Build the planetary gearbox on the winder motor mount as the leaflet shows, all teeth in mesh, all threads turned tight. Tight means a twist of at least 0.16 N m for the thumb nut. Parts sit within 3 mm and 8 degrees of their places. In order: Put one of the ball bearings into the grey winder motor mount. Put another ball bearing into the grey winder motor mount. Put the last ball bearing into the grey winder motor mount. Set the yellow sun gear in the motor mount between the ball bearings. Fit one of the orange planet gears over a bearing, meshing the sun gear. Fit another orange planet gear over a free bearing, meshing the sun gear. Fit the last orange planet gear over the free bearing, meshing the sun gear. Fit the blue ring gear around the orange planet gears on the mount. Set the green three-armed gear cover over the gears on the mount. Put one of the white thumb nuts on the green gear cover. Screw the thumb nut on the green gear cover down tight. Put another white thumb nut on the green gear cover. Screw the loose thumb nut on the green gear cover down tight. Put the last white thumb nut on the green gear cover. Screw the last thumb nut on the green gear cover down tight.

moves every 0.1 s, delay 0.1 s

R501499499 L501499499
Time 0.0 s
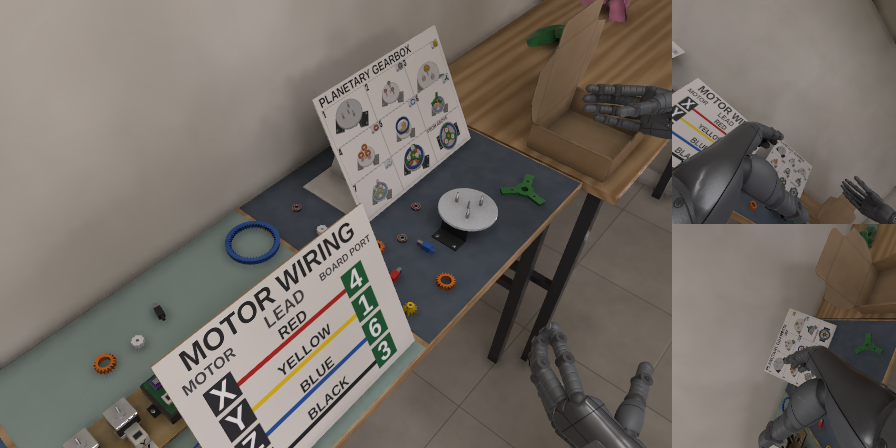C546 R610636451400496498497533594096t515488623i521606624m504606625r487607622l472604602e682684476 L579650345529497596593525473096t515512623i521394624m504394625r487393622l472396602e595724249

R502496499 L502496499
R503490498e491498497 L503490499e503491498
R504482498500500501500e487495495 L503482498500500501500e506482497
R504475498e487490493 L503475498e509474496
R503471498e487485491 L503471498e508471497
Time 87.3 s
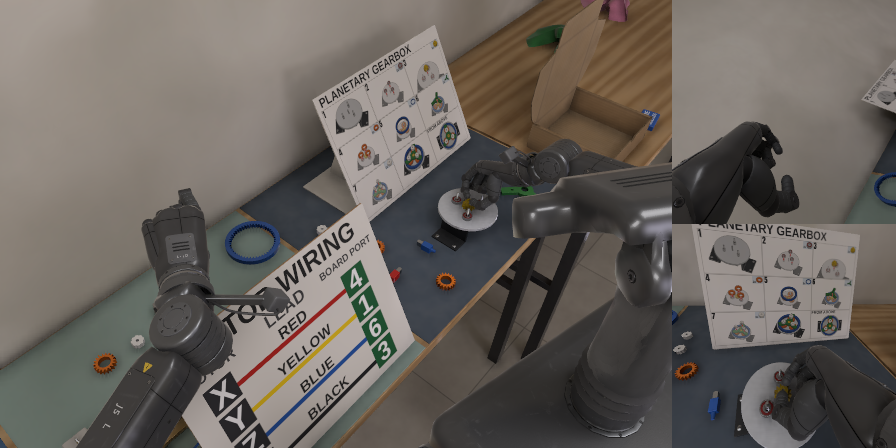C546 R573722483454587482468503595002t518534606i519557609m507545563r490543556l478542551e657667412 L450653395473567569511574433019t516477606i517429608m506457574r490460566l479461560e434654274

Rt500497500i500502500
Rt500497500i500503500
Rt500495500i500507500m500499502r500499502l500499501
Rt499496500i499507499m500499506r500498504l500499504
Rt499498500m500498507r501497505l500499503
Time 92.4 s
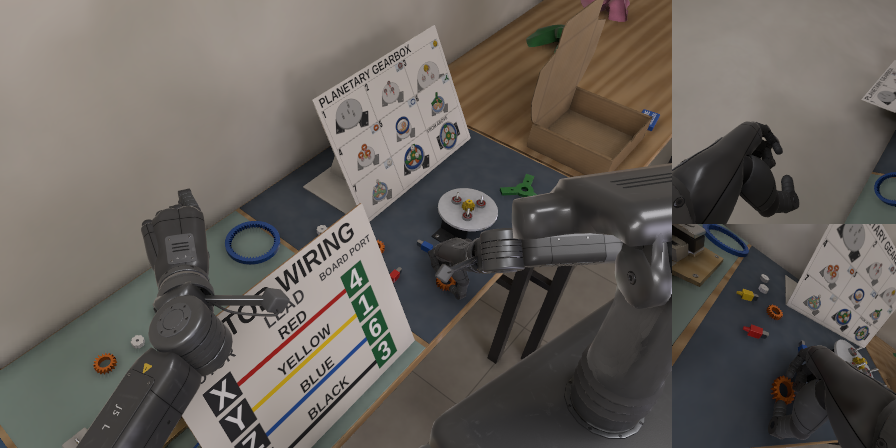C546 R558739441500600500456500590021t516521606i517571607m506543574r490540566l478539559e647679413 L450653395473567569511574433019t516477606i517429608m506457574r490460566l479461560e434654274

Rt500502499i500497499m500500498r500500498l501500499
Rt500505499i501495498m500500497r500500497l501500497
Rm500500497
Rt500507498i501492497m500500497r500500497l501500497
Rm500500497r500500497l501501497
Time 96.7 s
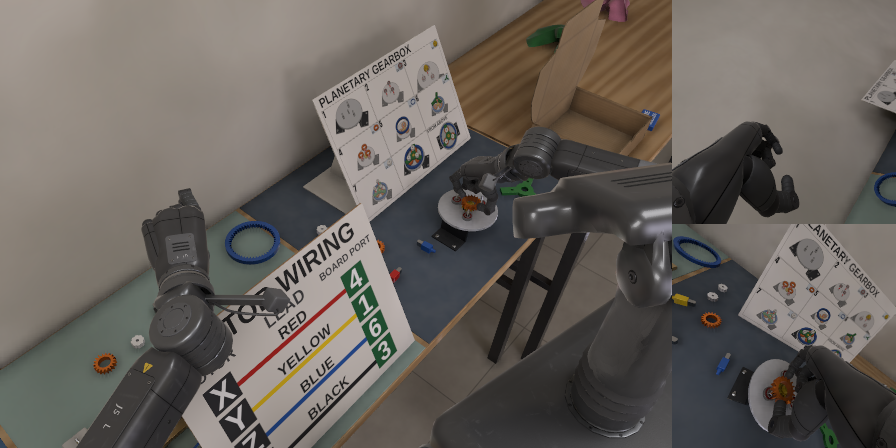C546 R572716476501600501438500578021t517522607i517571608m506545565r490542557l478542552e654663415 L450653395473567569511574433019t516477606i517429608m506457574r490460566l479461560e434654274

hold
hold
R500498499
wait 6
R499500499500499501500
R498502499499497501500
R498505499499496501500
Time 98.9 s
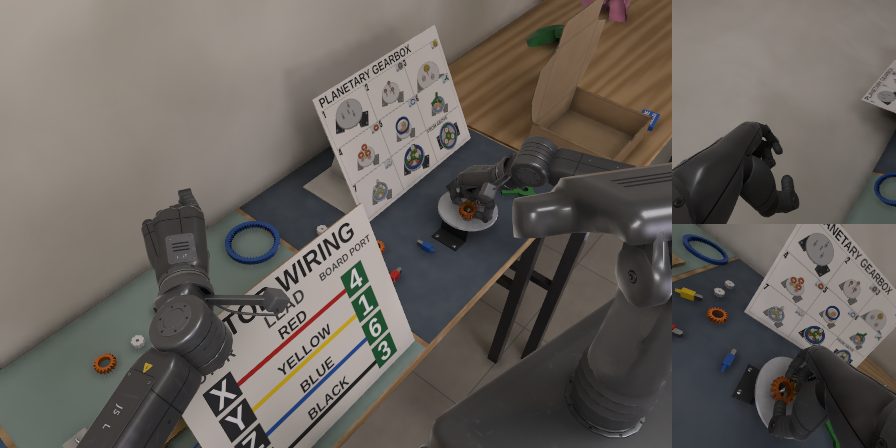C546 R572722476500600500435500576021t517522607i517571608m506545565r490542557l478542552e653665415 L450653395473567569511574433019t516477606i517429608m506457574r490460566l479461560e434654274

R500506499
R500505499
R500504499
R500502500
R500502500
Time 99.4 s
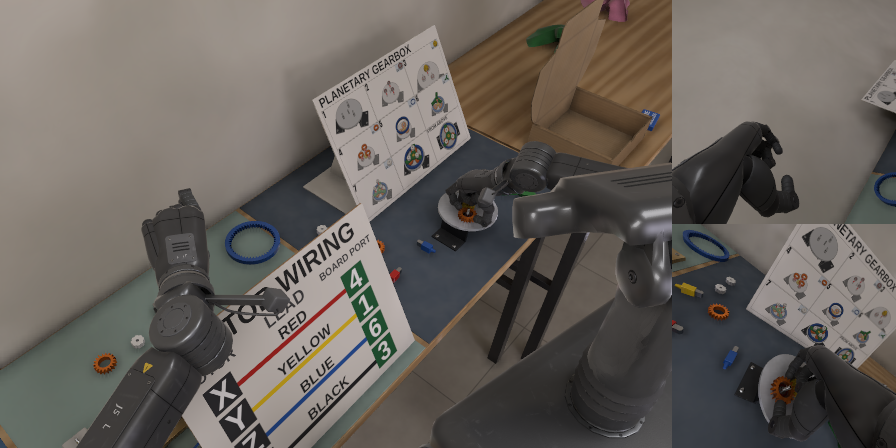C546 R572725476500600500435500576021t517522607i517571608m506545565r490542557l478542552e653666415 L450653395473567569511574433019t516477606i517429608m506457574r490460566l479461560e434654274

R500502500
hold
Rt500504499i501494498
Rt500505499i501493498m500500499
Rt500506498m500500498r500501499
Rt500507498i501492497l500500499
Rt500504499i501495499
Rt500501500i500499500m500500501r500499500l500500501
Rt500499500i500501500r500499501l500500501
Rt500498500i500502500
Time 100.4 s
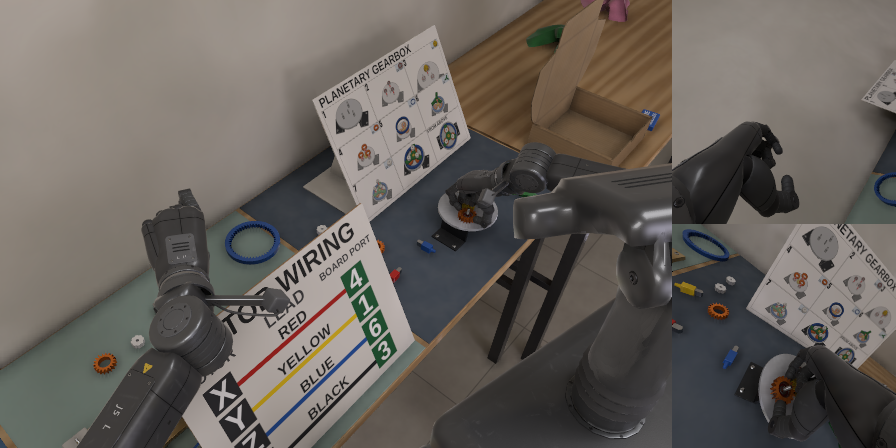C546 R572726476499600500435500576021t517522607i517571608m506545564r490542557l478542552e653667415 L450652395473567569511574433019t516477606i517429608m506457574r490460566l479461560e434654274

Rt500497500i500503500m500500501
Rt498497500i499503500
Rt499495501i499505500m500499503r500500502l501499502
Rt499497500m500499505r500497503l500499503
Rm500500506r500498506l501498505
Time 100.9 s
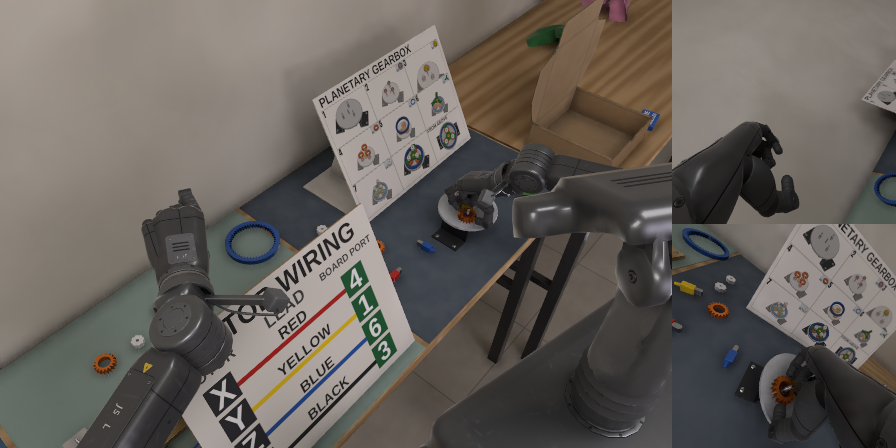C546 R572726476500600500435500576028t516517607i516576608m506544566r490542558l478541553e653667415 L450653395473567569511574433019t516477606i517429608m506457574r490460566l479461560e434654274

Rm500500506
R500498499l500500502
R500496499m500500503r500500502l500500502
R500490499r500500502
R500482500l501499502
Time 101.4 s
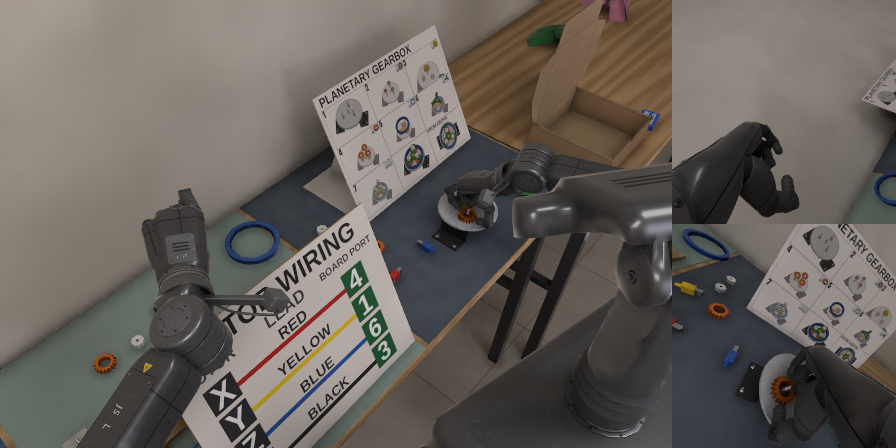C546 R572725476500600500435500576029t516516607i516577608m506544574r490540564l478540558e653667415 L450653395473567569511574433019t516477606i517429608m506457574r490460566l479461560e434654274

R497474499500499500500t500498501i500502501r500500501
R492469498500497500500
R483469495500494500500
R472473493500491500500
R461480491500487500500
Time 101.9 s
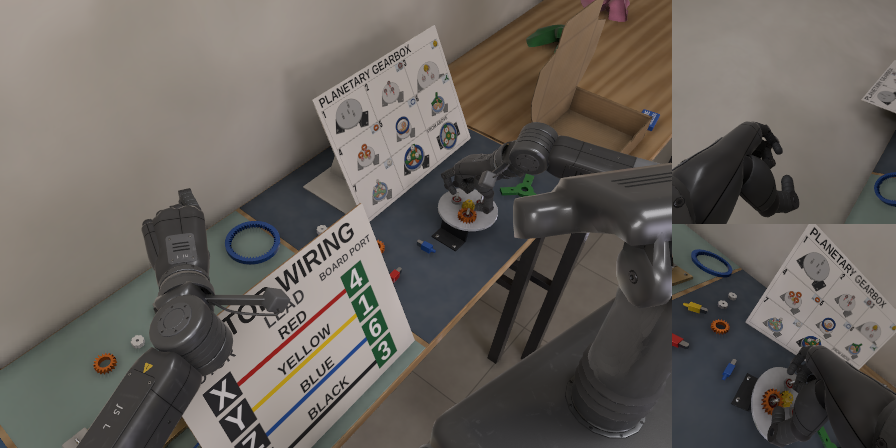C546 R568713475500600500431500573032t516514608i516579609m506544574r490540566l479539560e652664416 L450652395473567569511574433019t516477606i517429608m506457574r490460566l479461560e434654274

R453488489500485500500
R450497489500484500500e465507516
R450505488500485500500
R452513489500487500500
R454521488500489500500
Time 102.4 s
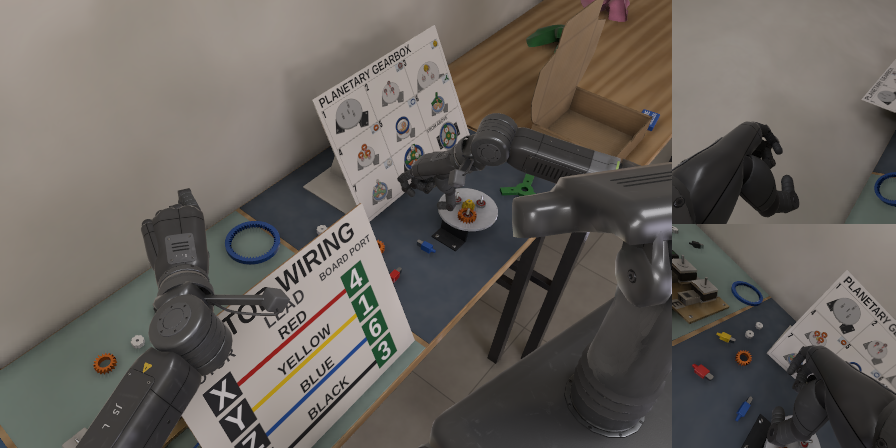C546 R545711470500600499416500554032t516514608i516579609m506544574r490540566l479539560e638667423 L450653395473567569511574433019t516477606i517429608m506457574r490460566l479461560e434653274

R456526489501490500500
R460529490501491500500
R467528492500493500500
R476525494500495500500
R486519496500497501500
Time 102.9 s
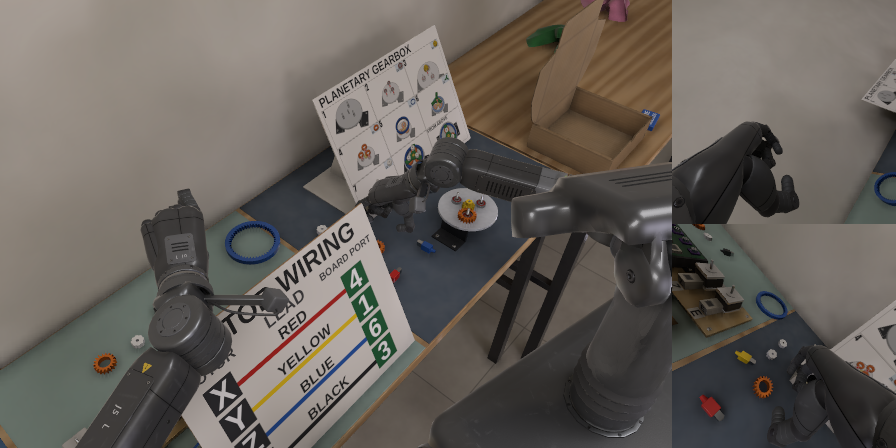C546 R526724465501600499409501541032t516514608i516579609m506544574r490540566l479539560e621675425 L450653395473567569511574433019t516477606i517429608m506457574r490460566l479461560e434654274

R494514498
R499508499
hold
hold
hold
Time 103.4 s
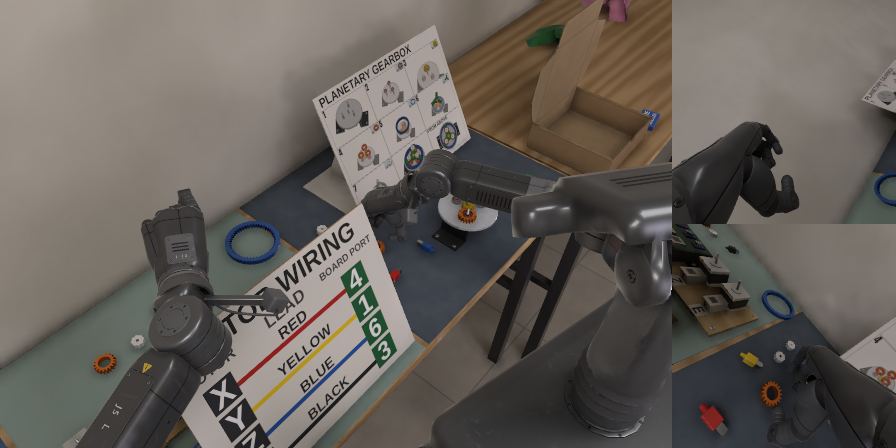C546 R523729465500600499408500539032t516514608i516579609m506544574r490540566l479539560e617678425 L450653395473567569511574433019t516477606i517429608m506457574r490460566l479461560e434653274

hold
hold
hold
R502499500
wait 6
R500503499501499500500
R500509498
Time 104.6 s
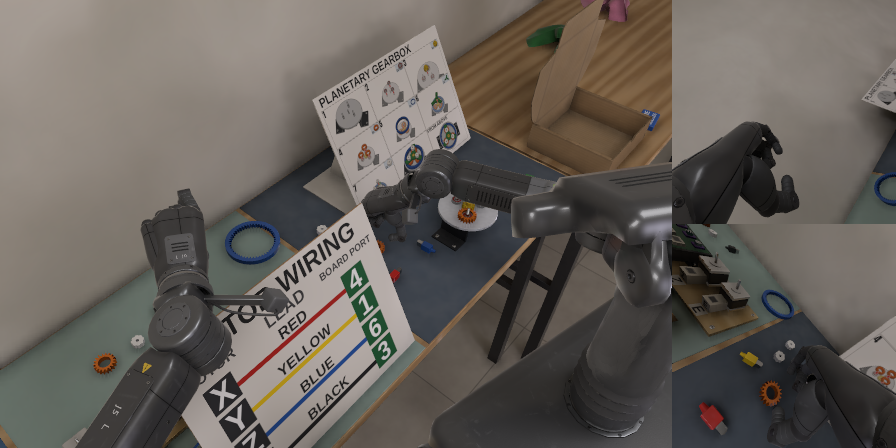C546 R523729465500600499408500539032t516514608i516579609m506544574r490540566l479539560e617678425 L450653395473567569511574433019t516477606i517429608m506457574r490460566l479461560e434653274

R500516498
R500519499500499500500
R500517499
R500513499
R501507499
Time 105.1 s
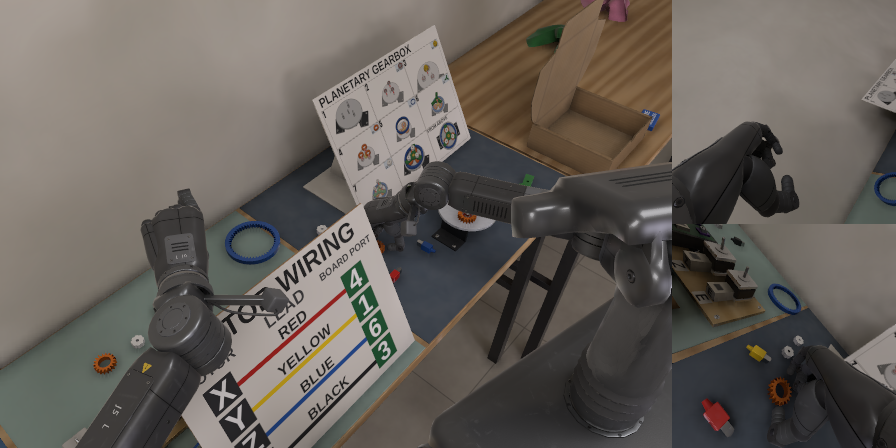C546 R523737464500600500407500537032t516514608i516579609m506544574r490540566l479539560e616681423 L450653395473567569511574433019t516477606i517429608m506457574r490460566l479461560e434654274

R501503499
hold
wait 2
Rt500503499i500497499
Rt501505499i501495499
Rt501505499
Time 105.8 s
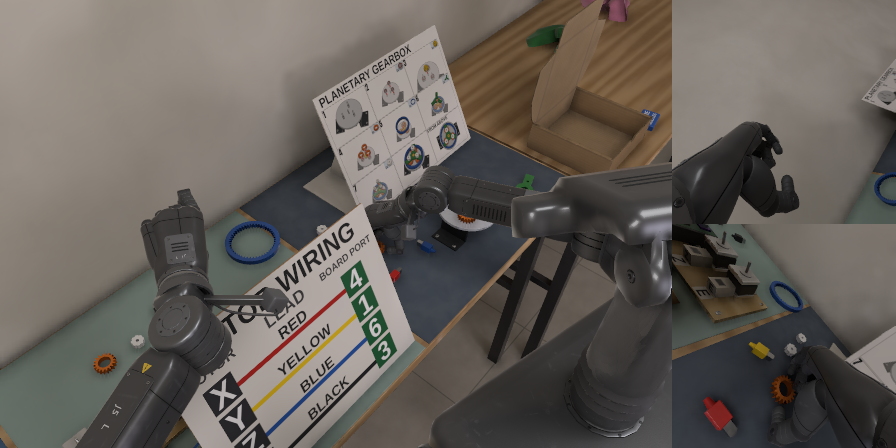C546 R523739464500600500407500537030t516515607i516578608m506544574r490540566l479539560e616682423 L450653395473567569511574433019t516477606i517429608m506457574r490460566l479461560e434653274

Ri500496499
Rt500504500i500495500
Ri500495500
Rt500503500i500495500
Rt500498499i500499499
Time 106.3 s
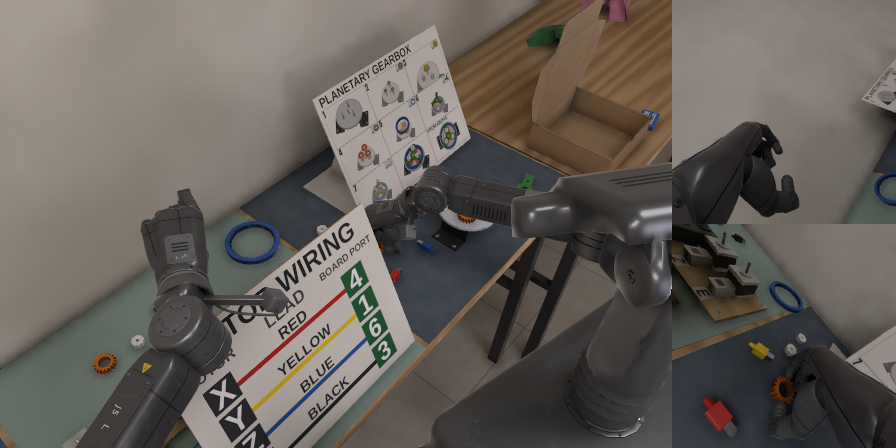C546 R523739464500600500407500537021t516521607i517571608m506544574r490540566l479539560e616682423 L450653395473567569511574433019t516477606i517429608m506457574r490460566l479461560e434653274

Rt500501499i500497499m500500499r500501499l500500499
Rt500505498i501494497m500500497r500500497l500500497
Rt500507498i501493497l501500497
Rm500500497r500500497
Rt501508498i502491497m500500497r500500497l501501497
Rm500500497
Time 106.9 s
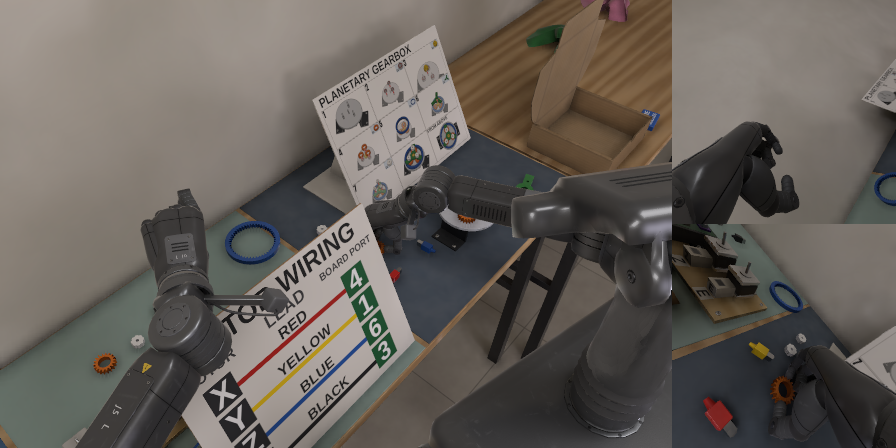C546 R523739464500600500407500537021t516521607i517570608m506544571r491540563l479539557e616682423 L450653395473567569511574433019t516477606i517429608m506457574r490460566l479461560e434653274

Rm500500497r500500497l500500498
Ri501491497m500500497r500500497l500500498
R501499500
R501497500m500500497r499501498l500501498
R500494500
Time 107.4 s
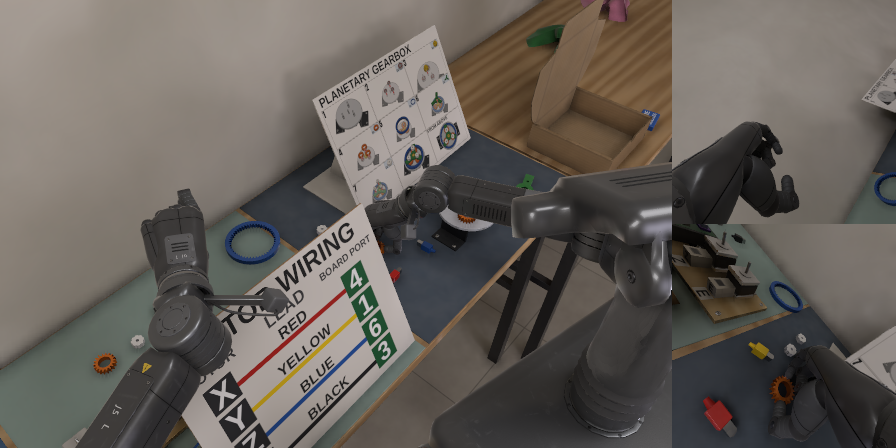C546 R523739464500600500407500537021t517521607i517570608m506544567r491540558l479540553e616682423 L450653395473567569511574433019t516477606i517429608m506457574r490460566l479461560e434653274

R500489499t500508497m500500497
R502482500m500501498r500501499l500501499e505491504
R505475501e508487506
R512470503500502500500
R519466506500503500500r500502499
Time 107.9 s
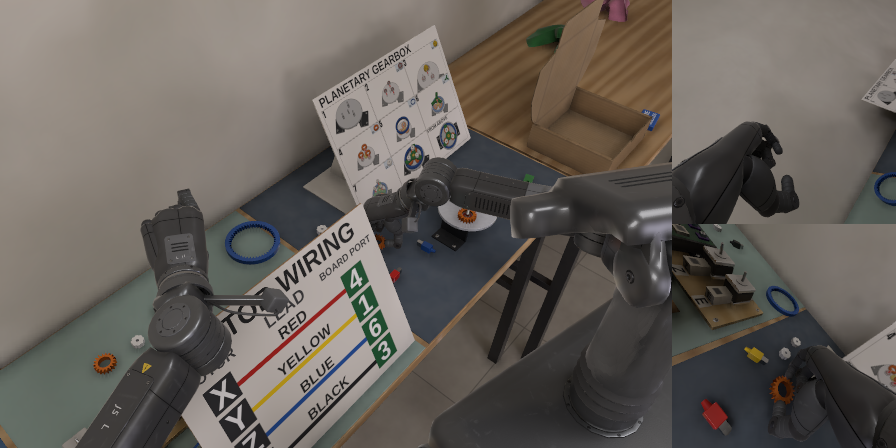C546 R524733465500600500407500537021t517521607i517570608m506545563r490541557l478541551e617679424 L450653395473567569511574433019t516477606i517429608m506457574r490460566l479461560e434654274

R530466510500505500500
R538468513500506500500
R545472515500506500500
R547474516500506500500
R548477516500507500500
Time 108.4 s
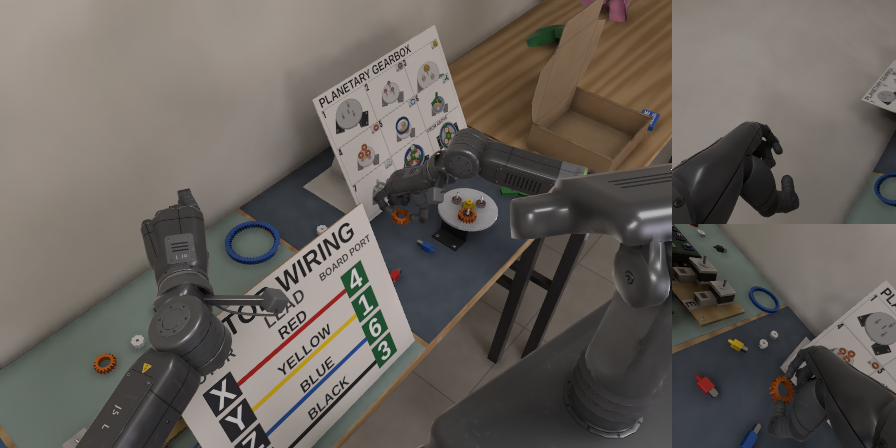C546 R538718470500600501411500545021t517521607i517570608m506545563r490543556l478541551e629672425 L450653395473567569511574433019t516477606i517429608m506457574r490460566l479461560e434654274

R548482516499507500500
R550488517499506500500
R551493518500505500500
R551498517500505500500e528487488
R549501517500505500500
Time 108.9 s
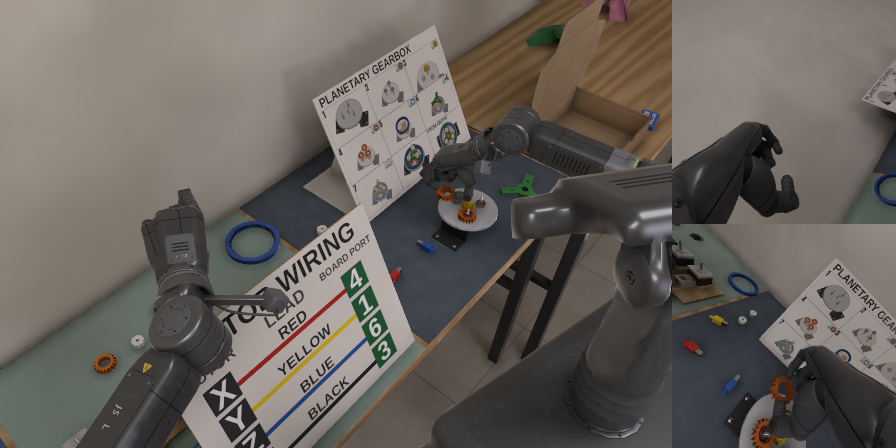C546 R561710478500600500416500554021t517521607i517570608m506545563r490543556l478541551e645666420 L450653395473567569511574433019t516477606i517429608m506457574r490460566l479461560e434654274

R543504514500505500500
R533506511500504500500
R522506507
R512508504500501499500
R504507501
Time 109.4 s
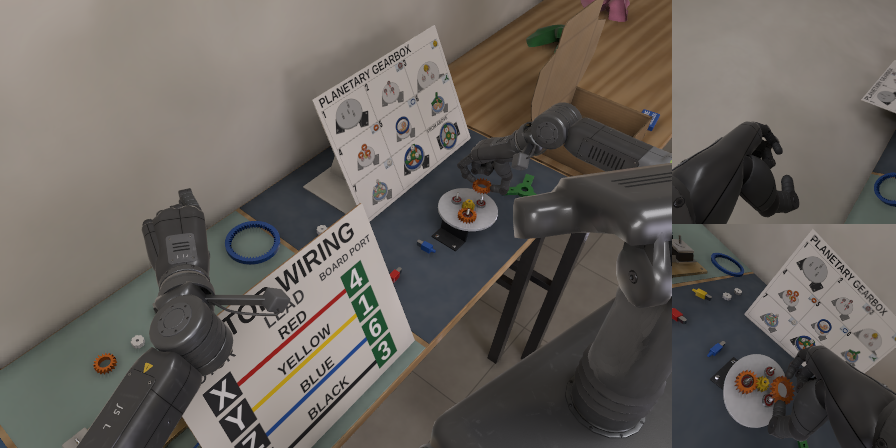C546 R580713485500600500419500559021t517521607i517570608m506545563r490543556l478541551e654662416 L450653395473567569511574433019t516477606i517429608m506457574r490460566l479461560e434654274

R501507500
R500505499
R500503499
R499501499
hold
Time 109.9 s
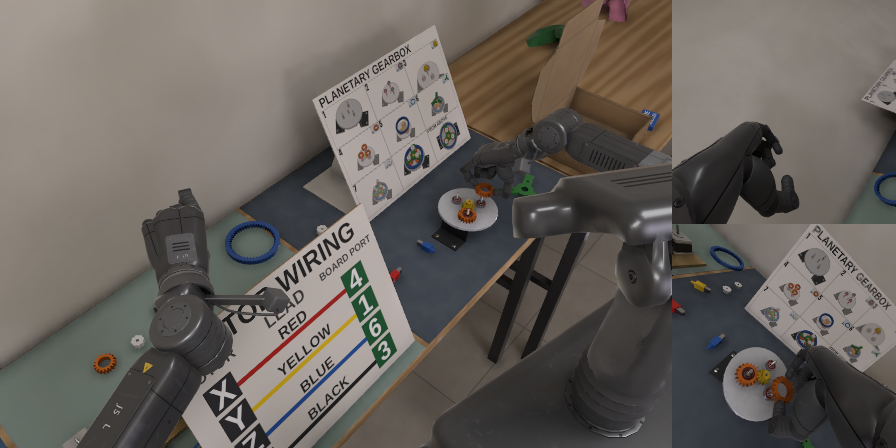C546 R581716485500600500420500559021t517521607i517570608m506545563r490543556l478541551e654663416 L450653395473567569511574433019t516477606i517429608m506457574r490460566l479461560e434654274

hold
hold
hold
hold
hold
R499498499
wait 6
R500500500500503500500
R500501500500509501500
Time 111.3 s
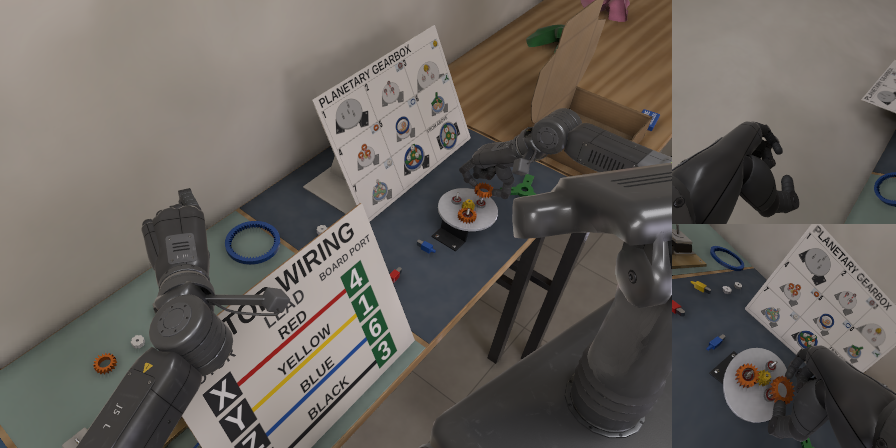C546 R581716485500600500420500560021t517521607i517570608m506545563r490543556l478541551e654663416 L450653395473567569511574433019t516477606i517429608m506457574r490460566l479461560e434654274

R500503499500513501500
R501503499500515500500
R500503499499512500500
R500503500500507500500
R500504499
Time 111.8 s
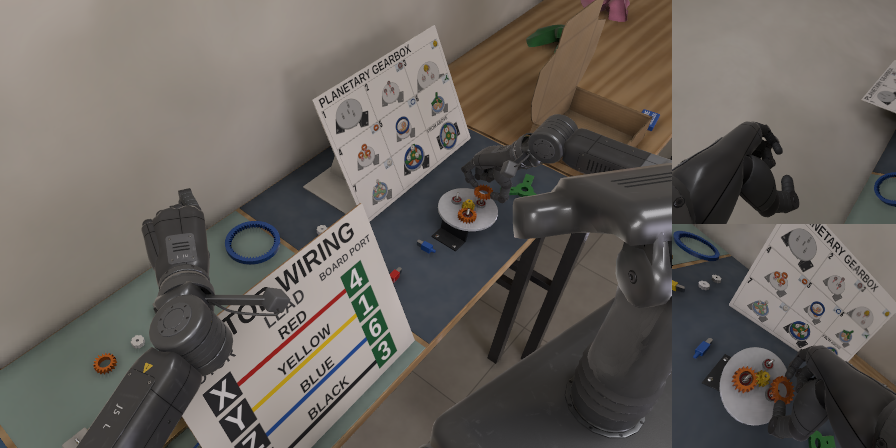C546 R581718485500600499433500574021t517521607i517570608m506545563r490543556l478541551e654663415 L450653395473567569511574433019t516477606i517429608m506457574r490460566l479461560e434654274

R500505499
R500505499
R500505500
R500504500
R500504499
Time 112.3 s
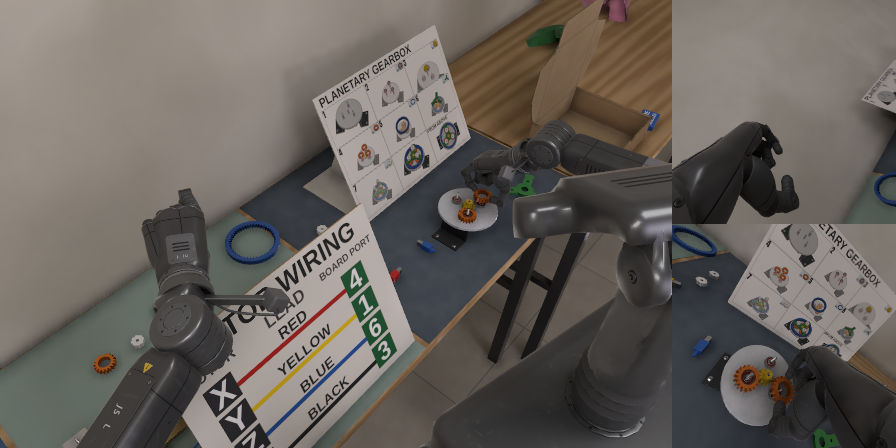C546 R581721485500600500433500574021t517521607i517570608m506545563r490543556l478541551e654664415 L450653395473567569511574433019t516477606i517429608m506457574r490460566l479461560e434654274

R500504499
R500505499
R500505499
R499505499
R500504499
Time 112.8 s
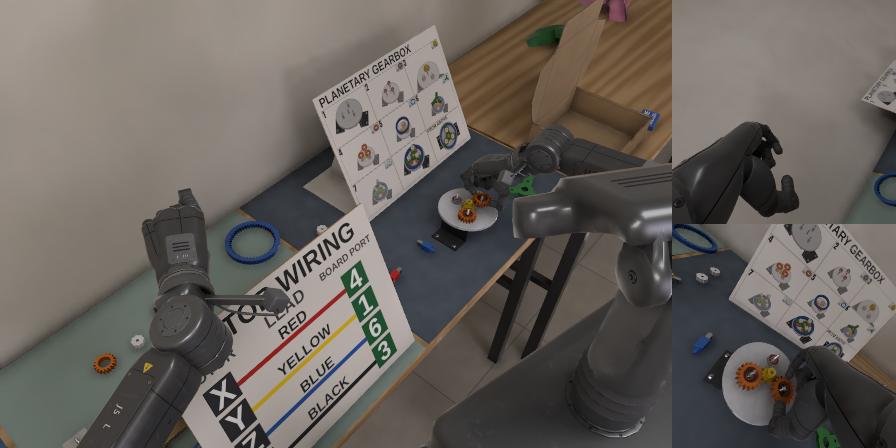C546 R581723485500600500433500574021t517521607i517570608m506545563r490543556l478541551e654665415 L450653395473567569511574433019t516477606i517429608m506457574r490460566l479461560e434654274

R500504500
R500504500
R500503500
R500502499
R500501499
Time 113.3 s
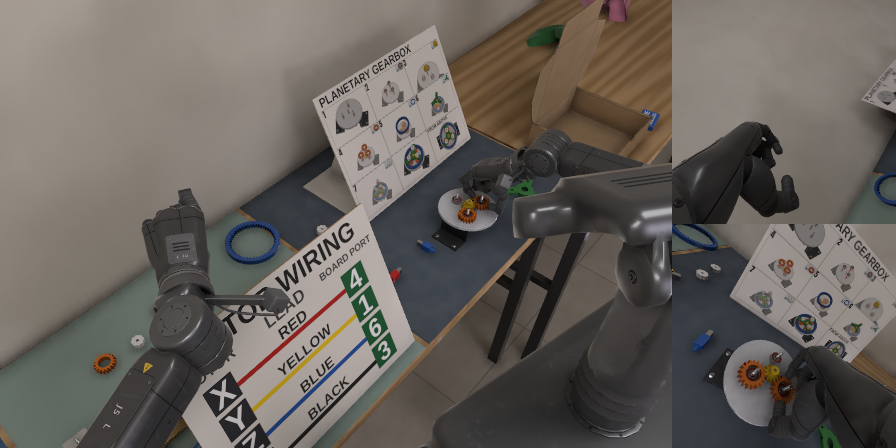C546 R581725485500600500433500574021t517521607i517570608m506545563r490543556l478541551e654666415 L450653395473567569511574433019t516477606i517429608m506457574r490460566l479461560e434654274

R500501499
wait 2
Rt500504499i501495499
Rt500500501i500499500
Rt500499500i500501500
Rt500498500i500502500
Rt500497500i500503500
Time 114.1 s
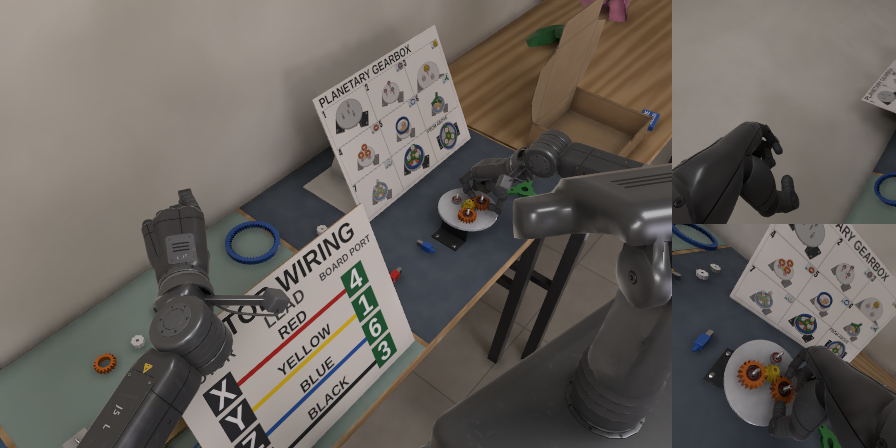C546 R581726485500600500433500574022t517521607i517571608m506545563r490543556l478541551e654666415 L450653395473567569511574433019t516477606i517429608m506457574r490460566l479461560e434654274

Rt499497500i500503500
Rt499496500i499505500m500499504r500499504l500500502
Rm500500506l500499503
Rt500499500m500500506r500498507l501498506
Rm500500506
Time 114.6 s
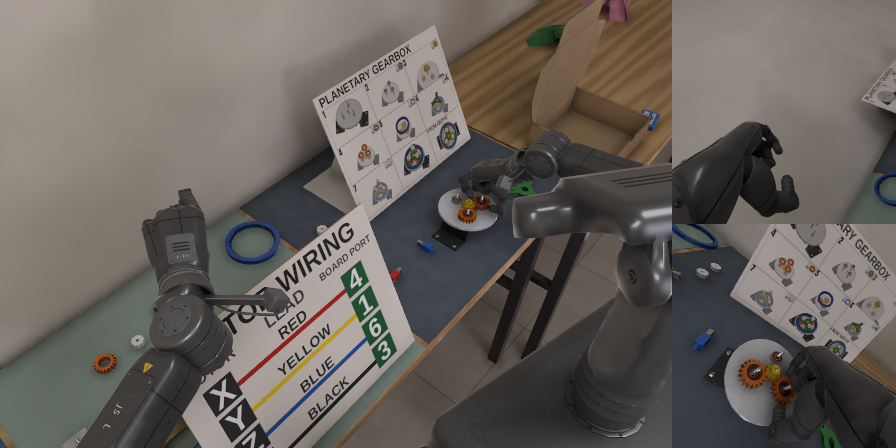C546 R581726485500600500433500574029t516516607i517576608m506544566r490542559l478541553e654666415 L450653395473567569511574433019t516477606i517429608m506457574r490460566l479461560e434654274

R500498500m500499505r499501503l500500503
R500495500m500499504r500500502l500500502
R500488499r500500502l500500502 L498501499499500500500t500505500i499495499
R500478499m500500501 L494506499498500499500t499509502i498492501
R500466499 L487514499495499497500
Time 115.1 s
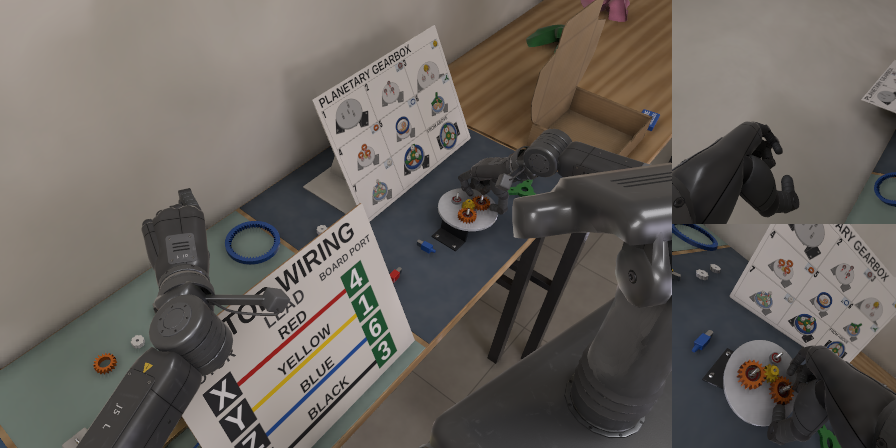C546 R581725485500600500433500574029t516516607i516577608m506543574r490541564l479539558e654666415 L450653395473567569511573433021t517478606i517428608m506457574r490460566l479461560e434654274

R499455499r500499501 L478524500491499496500
R496449496501500501500 L470533500487499495500i500499500
R491448492503499503500e507482499 L465539500485499494500
R483450486507498506500e509483497 L462543500484499492500
R475454479510497508500e510487495 L461543501484499492500
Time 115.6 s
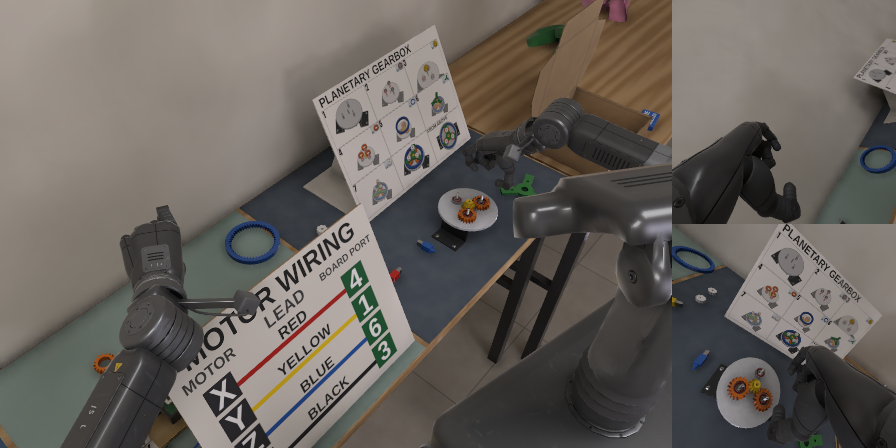C546 R579705484498600502433497574029t516516607i516577608m506544574r490540566l479539559e656659415 L440666395477579557517561422032t516486608i516421609m506457574r490460566l479461560e435653273

R469458474513496510500e509493494 L461544501483498493500
R466459472514496512500 L461544501483498493500
R464461471515496513500 L461544501483498493500
R464461470515495513500 L461545501483499493500
R463461470515495513500 L462544501483499493500
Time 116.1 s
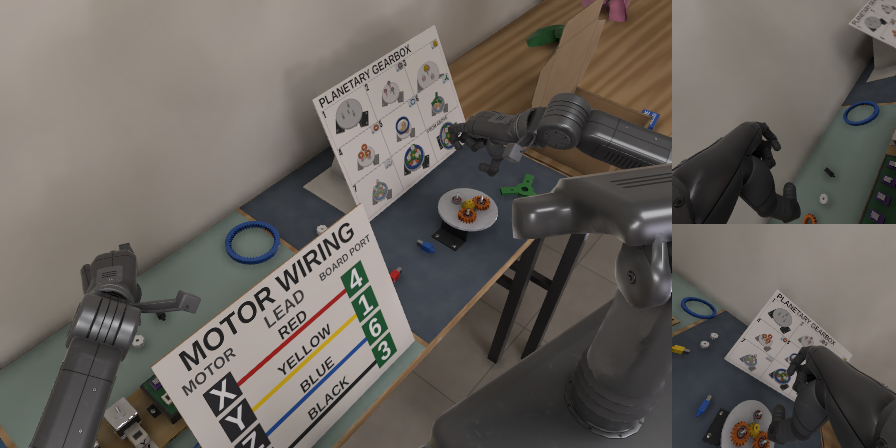C546 R564684474481596522432471567029t516516607i516577608m506544574r490540566l479539559e660655412 L421688395487594532525534410032t516486608i516421609m506457574r490460566l479461560e434653279

R464462471515495512500 L462545501484498493500
R464462471515496512500 L464543502485498494500e501506534
R464462471515496512500 L468543501486499495500
R465463472514495513500 L476540501490499496500
R469467475513496512500 L485539499494499498500
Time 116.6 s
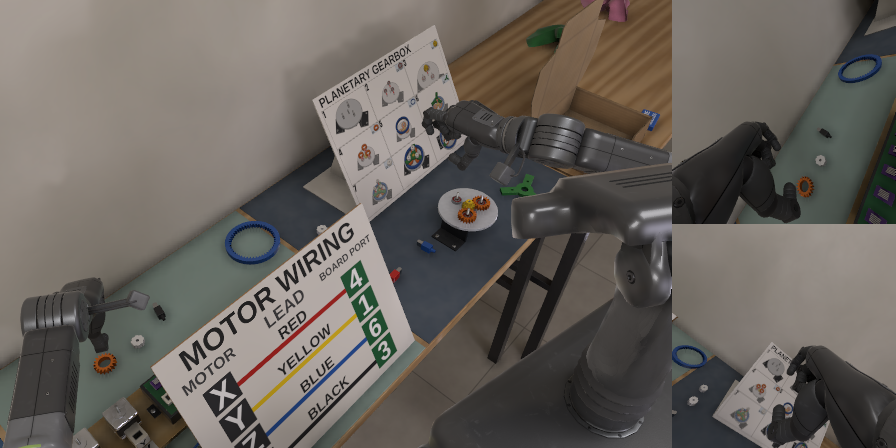C546 R546665460460582542436443551029t516516607i516577608m506544574r490540566l479539559e657658415 L404710395498600506529507405032t516486608i516421609m506457574r490460566l479461560e434657294

R475473479511497509500 L492535499497499499500
R483480485508498506500 L497530499
R491488491504498504500 L500523499
R497495496502499502500 L501516499
L500508499
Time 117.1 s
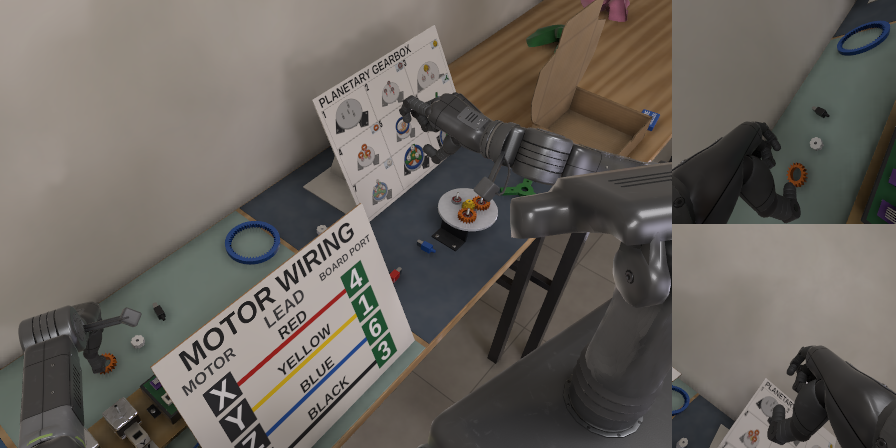C546 R534653452448568552443427538029t516516607i516577608m506544574r490540566l479539559e649664419 L400726395501600500530500405032t516486608i516421609m506457574r490460566l479461560e436663301

hold
L501500500
hold
hold
hold
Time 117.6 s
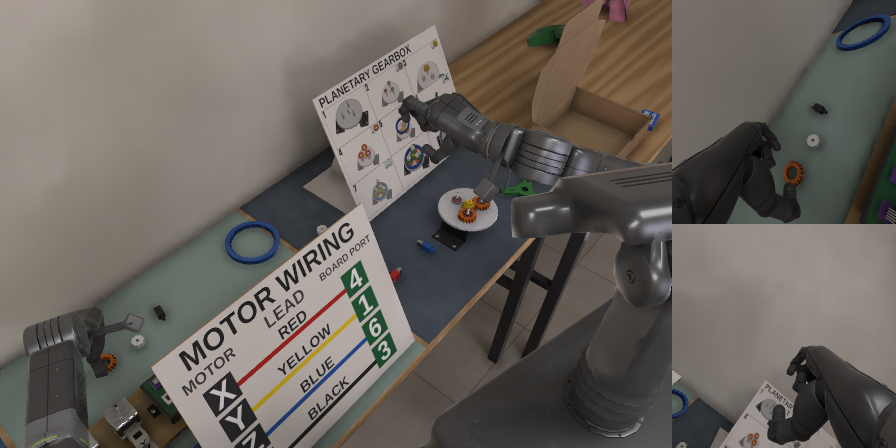C546 R534653452447567552443427537029t516516607i516577608m506544574r490540566l479539559e649664419 L400729395500600500530500405032t516486608i516421609m506457574r490460566l479461560e436665301

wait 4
R501499499
hold
hold
L499503498
L497508497
L496516497
L495519497
R501499499 L497518498
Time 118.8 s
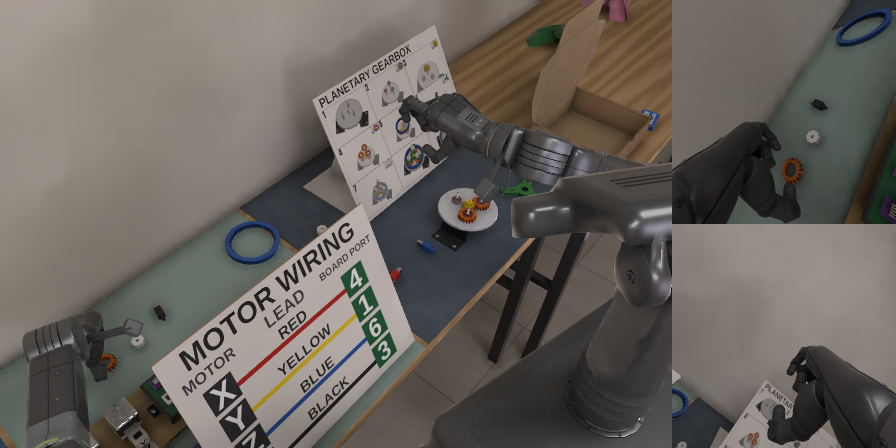C546 R534653452447567552443427537029t516516607i516577608m506544574r490540566l479539559e649664419 L399732394500600500531500405032t516486608i516421609m506457574r490460566l479461560e436666302

L499513498500500501500
L500507500
L501503499
hold
hold
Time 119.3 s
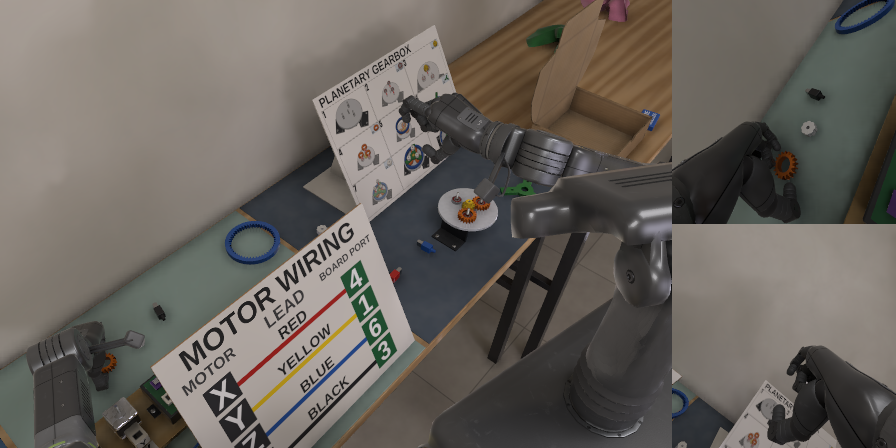C546 R534653452447567552443427537029t516516607i516577608m506544574r490540566l479539559e649664418 L398738394500600500530500405032t516486608i516421609m506457574r490460566l479461560e438669303

hold
L500499500t500497498i500503498
Lt501495498i501505499
L501499500
Lt501495499i501505500
Lt500496500i500505500
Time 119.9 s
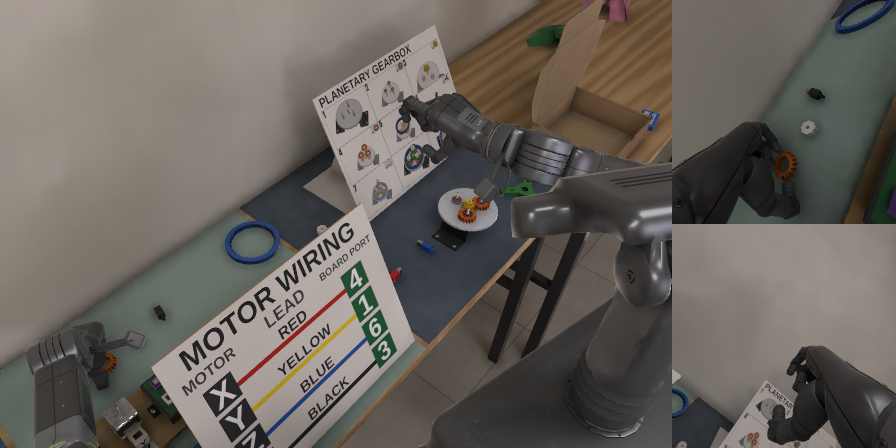C546 R534653452447567552443427537029t516516607i516577608m506544574r490540566l479539559e649664418 L398739394500600500530500405026t516482606i516425608m506457574r490460566l479461560e438669303

Lt500497500i500505500
Lt500498500i500505500
Lt500502500i500501500
Lt500498499i501504498m500500498r500500498l500500498
Lt500494498i501506497m500500497r500500497l501500497
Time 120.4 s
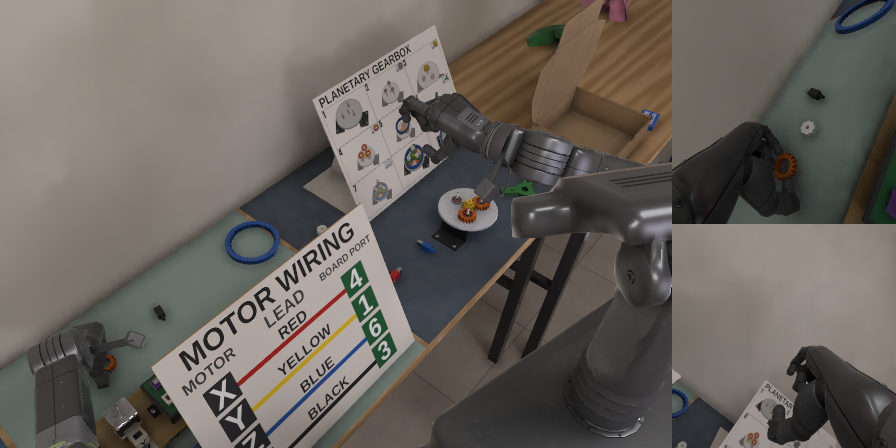C546 R534653452447567552443427537029t516516607i516577608m506544574r490540566l479539559e649664418 L398739394500600500530500405021t516480606i517430608m506457574r490460566l479461560e438669303

Lt500493498i501507497m500500497
Lt500493498i501509497m500500497r500500497l501499497
Lt500492498m500500497r500500497
Lm500500497l500500498
Lm500500497r500500497l500500498
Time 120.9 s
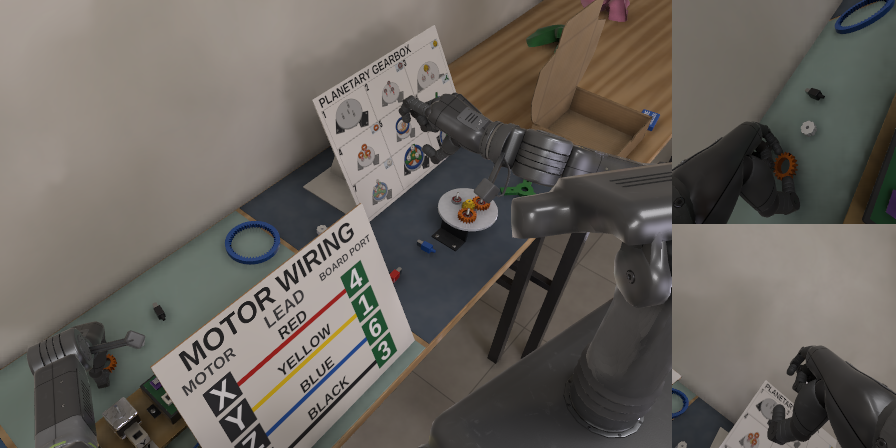C546 R534653452447567552443427537029t516516607i516577608m506544574r490540566l479539559e649664418 L398739394500600500530500405020t517478607i517430608m506457569r490460562l479460556e438669303

hold
L500498499m500500497r500499497l500499498
L500497499
L500493499m500500497r500499498l500499498e497493500
L501487500e497491498
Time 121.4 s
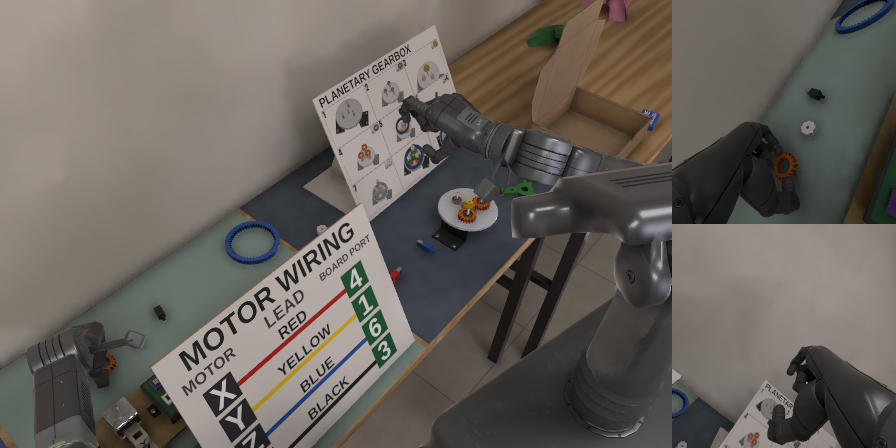C546 R534653452447567552443427537029t516516607i516577608m506544574r490540566l479539559e649664418 L398738393500600500530500405020t517478607i517430608m506457565r490459558l478459553e438669303

L501477500500500500500
L501467499m500499499r500499499l500499499
L502457499
L505449499502501500500
L511445499504501502500m500499499r500499499
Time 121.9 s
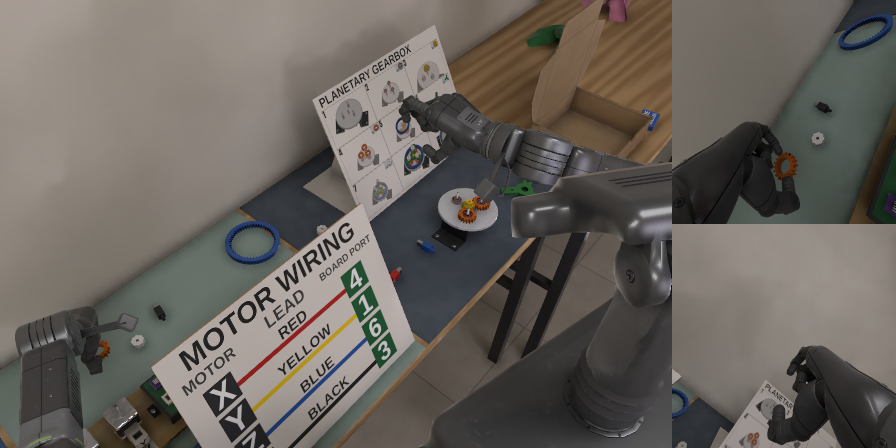C546 R534653452447567552443427537029t516516607i516577608m506544574r490540566l479539559e649664418 L398725394500600500530500405021t517478607i517430608m506456563r490458557l478458551e436663300

L519446499507501503500e494479474
L528449500511501505500
L536452499514501506500
L540453499516501506500
L542453499517502506500
